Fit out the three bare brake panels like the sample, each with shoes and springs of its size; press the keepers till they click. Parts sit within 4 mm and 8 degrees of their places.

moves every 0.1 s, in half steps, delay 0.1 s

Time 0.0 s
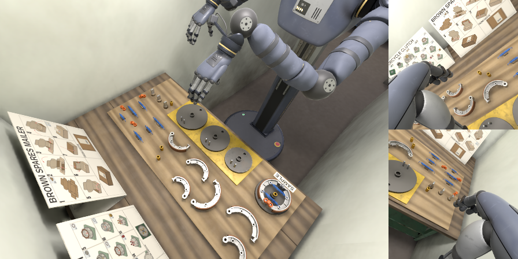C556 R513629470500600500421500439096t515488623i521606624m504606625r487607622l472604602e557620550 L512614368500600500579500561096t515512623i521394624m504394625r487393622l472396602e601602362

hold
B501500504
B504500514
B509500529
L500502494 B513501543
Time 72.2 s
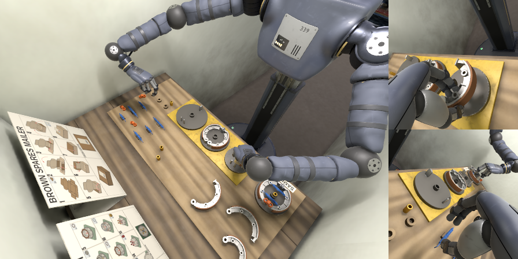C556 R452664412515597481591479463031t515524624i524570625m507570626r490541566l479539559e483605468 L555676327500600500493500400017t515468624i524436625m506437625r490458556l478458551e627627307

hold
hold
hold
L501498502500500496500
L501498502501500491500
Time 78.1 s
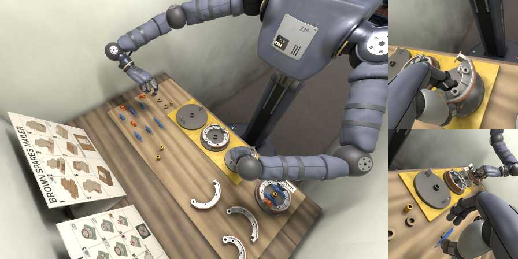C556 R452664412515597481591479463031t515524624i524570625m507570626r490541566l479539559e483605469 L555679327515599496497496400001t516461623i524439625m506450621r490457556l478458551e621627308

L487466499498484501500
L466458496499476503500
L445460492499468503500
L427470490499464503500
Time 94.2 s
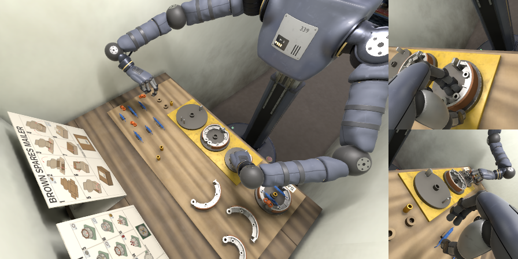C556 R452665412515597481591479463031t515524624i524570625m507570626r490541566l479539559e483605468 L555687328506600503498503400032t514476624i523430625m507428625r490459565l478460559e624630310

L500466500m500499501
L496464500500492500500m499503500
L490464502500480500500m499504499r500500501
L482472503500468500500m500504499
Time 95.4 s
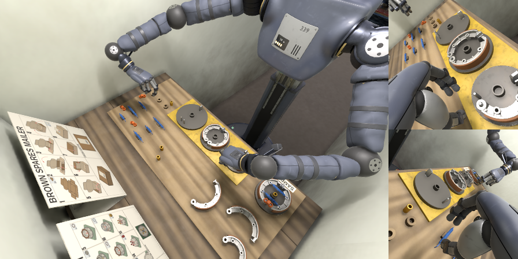C556 R452664412515597481591479463031t515524624i524570625m507570626r490541566l479539559e483605468 L541676327503600504565501424032t514477624i523430625m506430625r490460566l479460559e631630309

L470498490499448503500
L471500488500450500500
L471500488500450500500
L473500487498450501500
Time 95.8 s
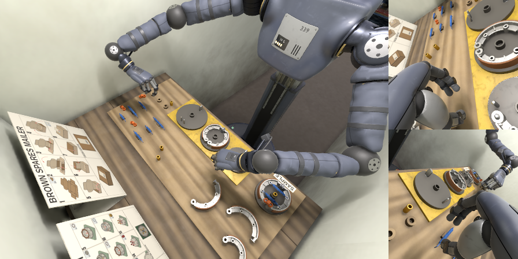C556 R452664412515597481591479463031t515524624i524570625m507570626r490541566l479539559e483605468 L534675325501600504589501454032t514477624i523430625m506430625r490460566l479460559e633632311

L473500485498448501500
L474500482498448501500
L477500481498450501500
L479500480500450500500
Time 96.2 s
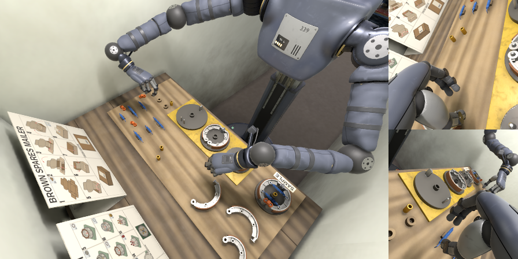C556 R452664412515597481591479463031t515524624i524570625m507570626r490541566l479539559e483605468 L528676321499600503600501491032t514477624i523430625m506430625r490460566l479460559e632635313

L479498478500448500500
L480500478497448499500
L482500477497448499500
L483500474500450500500
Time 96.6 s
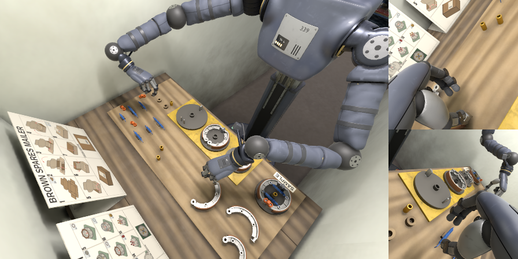C556 R452664412515597481591479463031t515524624i524570625m507570626r490541566l479539559e483605468 L524676317498600502596501528032t514477624i523430625m506430625r490460566l479460559e628639318

L485500472500450500500
L485500472497448499500
L486500471497448499500e458508519
L488500468499450498500
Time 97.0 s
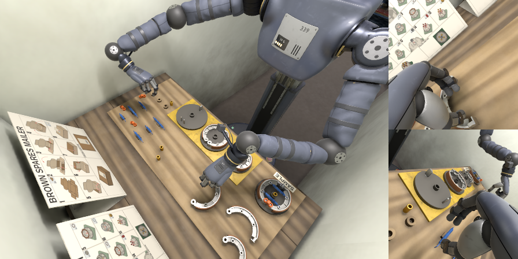C556 R452664412515597481591479463031t515524624i524570625m507570626r490541566l479539559e483605468 L520675311498600501578501562032t514477624i523430625m506430625r490460566l479460559e621643324

L489500466499450498500
L491500465500450500500
L491502465500450500500
L492502462497448499500
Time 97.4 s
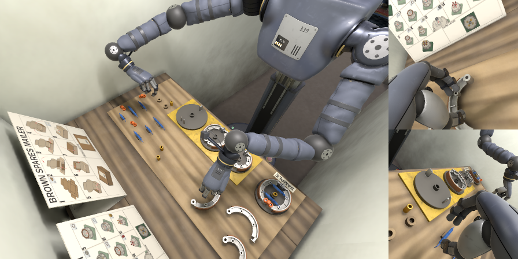C556 R452664412515597481591479463031t515524624i524570625m507570626r490541566l479539559e483605469 L518676303498600501550500587032t514477624i523430625m506430625r490460566l479460559e612643328

L493504462499448498500
L495508461499450498500
L498510462499452498500
L499512466500454500500
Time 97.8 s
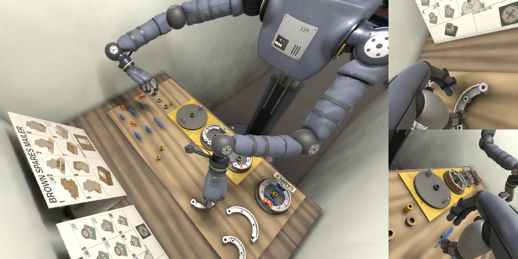C556 R452664412515597481591479463031t515524624i524570625m507570626r490541566l479539559e483605469 L516677295500600500513500599032t514477624i523430625m506430625r490460566l479460559e601641332

L502516471500460500500
L503522481499470498500
L505524490499478498500
L502516495
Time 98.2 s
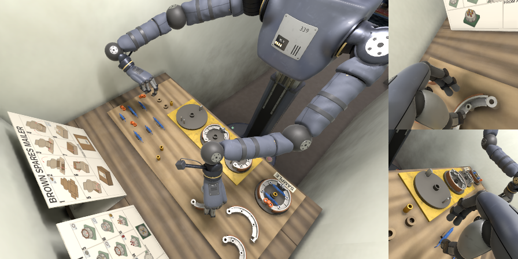C556 R452664412515597481591479463031t515524624i524570625m507570626r490541566l479539559e483605469 L517681290500600500486500599032t514477624i523430625m506430625r490460566l479460559e592638334

L501504497498496501500
hold
L501500502
L501502502t501502500i500498500m500498500
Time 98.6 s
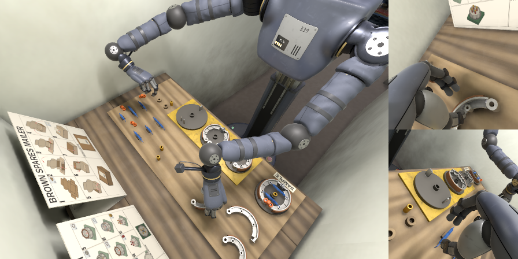C556 R452664412515597481591479463031t515524624i524570625m507570626r490541566l479539559e483605469 L517682289500600499483501599032t514477624i523430625m506430625r490460566l479460559e591637335

L500514500
L498526501503502501500
L499532503t500501500
L501530502
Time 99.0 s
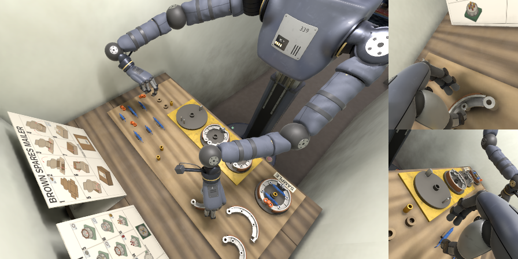C556 R452664412515597481591479463031t515524624i524570625m507570626r490541566l479539559e483605469 L517686289500600500484500599035t515478624i523428625m506428625r490460566l479460559e591638336

L500528500
L500526500
L500520500
L500516500
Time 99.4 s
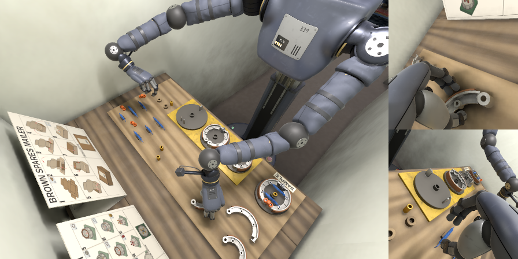C556 R452664412515597481591479463031t515524624i524570625m507570626r490541566l479539559e483605469 L517692290500600500484500599036t515479624i523428625m506428625r490460566l479460559e591638337

hold
hold
L500500500
hold
Lt500495500i500504500m500505500
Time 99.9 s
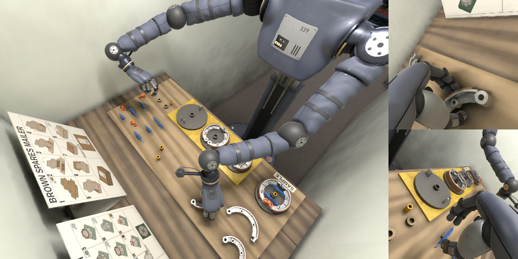C556 R452664412515597481591479463031t515524624i524570625m507570626r490541566l479539559e483605469 L516694289500600500484500599036t515479624i523428625m506428625r490460566l479460559e590638337

Li500505500
Lt500495500m500505500
Lt500496500i500505500m500506500
Lt500496500i500505500m500505500
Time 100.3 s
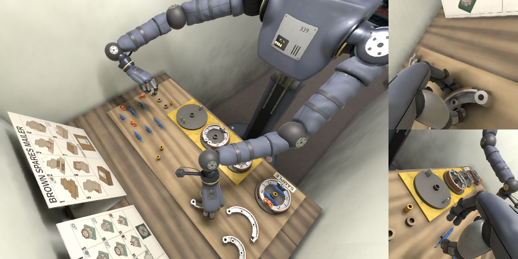C556 R452664412515597481591479463031t515524624i524570625m507570626r490541566l479539559e483605469 L516694290500600500484500599026t515474624i523433625m506433625r490460566l479460559e590638337

Lt500496500i500505500m500506500
Lt500496500i500505500m500500499
Lt500499499i500501499m500502499
Lt500490497i500504499m500505498r500500498l500500499
Lt501482494i499507497m500510496r500500497l500500497
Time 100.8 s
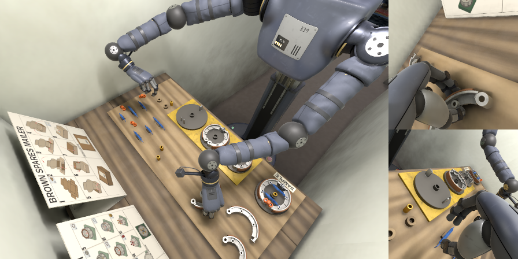C556 R452664412515597481591479463031t515524624i524570625m507570626r490541566l479539559e483605469 L516694290500600500484500599020t515472625i524437625m506437625r490460566l479460559e590638337

L500496500t502477492i498510496m499511495l501500497e503496492
L501480502500502500500i498510497r500500497
L500458500500504500500m499511496r500500497l501499498
L497434508500514500500l500500498
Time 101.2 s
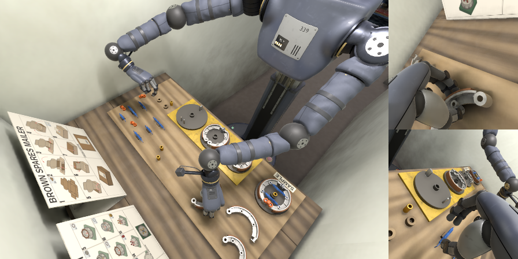C556 R452665412515597481591479463031t515524624i524570625m507570626r490541566l479539559e483605469 L516691290500600500485500599017t516470624i523438625m506438625r490460563l479460556e591638336

L490416517500524500500r500500497l500500498
L476418537500530500500r500500497l500500498
L463430558500532500500
L452452575499532498500r500499497l500499498
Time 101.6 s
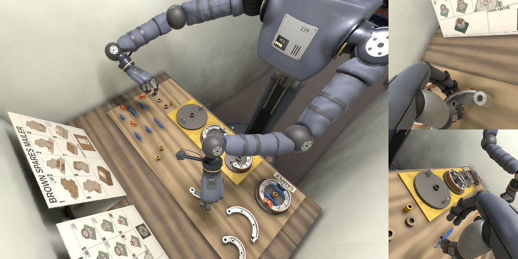C556 R452664412515597481591479463031t515524624i524570625m507570626r490541566l479539559e483605468 L513675295499600500503500600017t516470624i523438625m506438625r490460559l479460553e593638334

L447474583499532498500
L444498587502532499500e477496522
L445514584502532499500r499499499l500499499e478496521
L452538575500532500500e485496512
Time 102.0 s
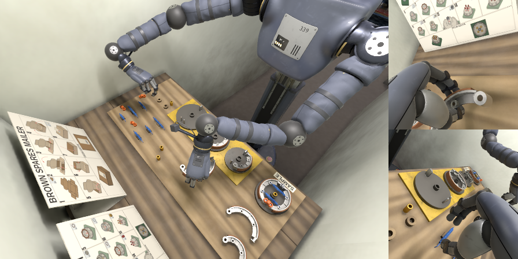C556 R452665412515597481591479463031t515524624i524570625m507570626r490541566l479539559e483605468 L502671313500600500526500596017t516470624i523438625m506438626r491459557l478459552e589637338

L460558563501532502500e494496500
L475572540501528502500r500498499e503498492
L490574517500522500500e509504496
L500564504502514499500
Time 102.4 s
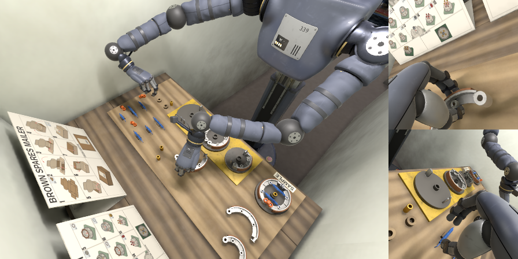C556 R452664412515597481591479463031t515524624i524570625m507570626r490541566l479539559e483605469 L494684325500600499547500588017t516470624i523438625m506438626r490457556l478458551e587637339

L502546499
L500526500501500502500
L500512500
L500506500
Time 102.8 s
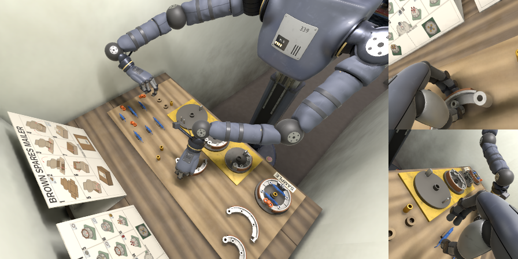C556 R452664412515597481591479463031t515524624i524570625m507570626r490541566l479539559e483605469 L494693325500600500551500586017t516470624i523438625m506438626r490457556l478458551e588638341

L502504499
hold
L500500500
hold
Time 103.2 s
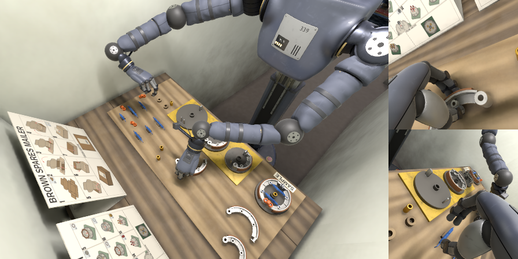C556 R452665412515597481591479463031t515524624i524570625m507570626r490541566l479539559e483605469 L494693325500600500550500586017t516470624i523438625m506438625r490457556l478458551e588638341

hold
Rt500497500i500502500m500503500 Lt500484495i499508497m500508496
Lt500495499i500503499m500503499
Rt500498500i500502500 Lt500501500i500499500m500499500
Lt500502500i500498500m500498500
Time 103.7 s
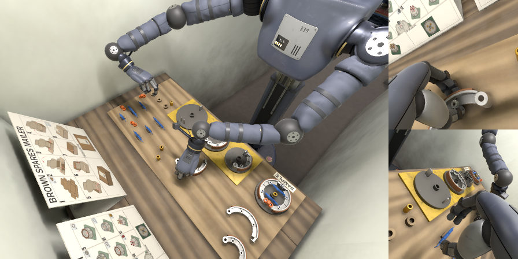C556 R452665412515597481591479463035t515522624i524572625m507572626r490541566l479539559e483605469 L494694325500600500550500586018t515471624i524438625m506438625r490457556l478458551e588638341

Lt500503500i500496500m500497500
Lt500503500i500496500m500496500
Lt500507500i500492500m500492500r500502504l501502502
Lt500505500r500501503l501503503
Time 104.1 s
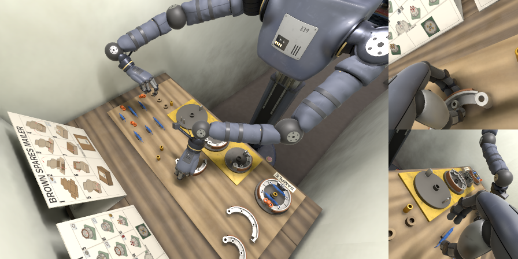C556 R452664412515597481591479463036t515521624i524572625m507573626r490541566l479539559e483605469 L494693325500600500550500586026t515474624i524433625m506434626r490457556l478458551e588638341

Lr500502507l501502506
Lr500500504l500501505
Lr500500504
Lr500500502l500500502
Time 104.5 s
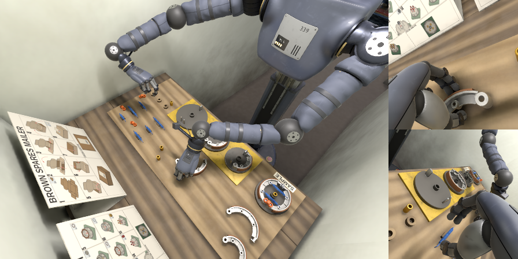C556 R452664412515597481591479463036t515521624i524572625m507573626r490541566l479539559e483605469 L494693325500600500550500586036t515478624i524428625m506428626r490459562l479461557e588638341

Lr500500502l500500502
L502492499
L502480499r500501501
L500470500r500501501
L500464500
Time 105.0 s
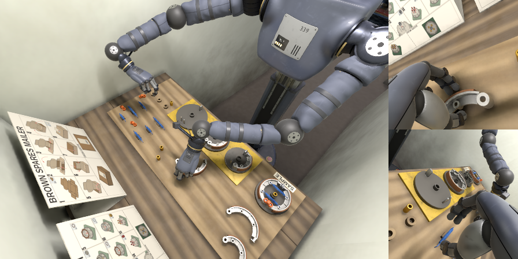C556 R452665412515597481591479463036t515521624i524572625m507573626r490541566l479539559e483605469 L494692325500600500550500586036t515479624i524428625m506428626r490459565l478461559e588638340

L500460500500508500500
R503500497500502500500 L499458503498516501500r500500501
R510502481501510502500 L500456504496528500500
R521502461503522503500 L500456506496540500500
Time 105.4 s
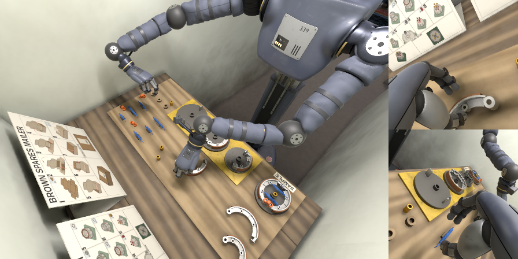C556 R452665412515597481590479463036t515521624i524572625m507573626r490541566l479539559e484605469 L494683326500600500555501583036t515479624i524428625m506428626r490460565l478461559e589637338

R535504437503534503500 L506458504496548501500e532490455
R545504418505544502500 L513464501496550501500e540490450
R549504406505550502500 L522472496496550501500
R552506398506554504500 L524478490496552501500
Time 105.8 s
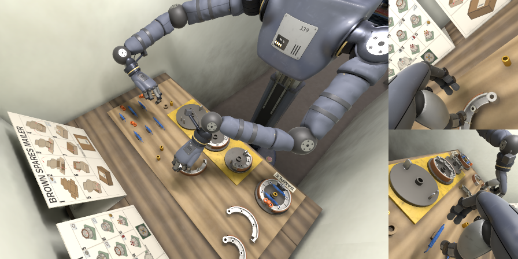C556 R458666400508598482580482442036t515521624i524572625m507573626r490541566l479539559e485607474 L495674326499600496579504561036t515479624i524428625m506428626r490460566l478461559e595636329

R552506398508556503500e500500500 L527482487497552503500
R552506398507556502500 L529486486498550505500
R552506398504556500500 L533490480497550503500
R553506395504556500500 L536492477497550503500
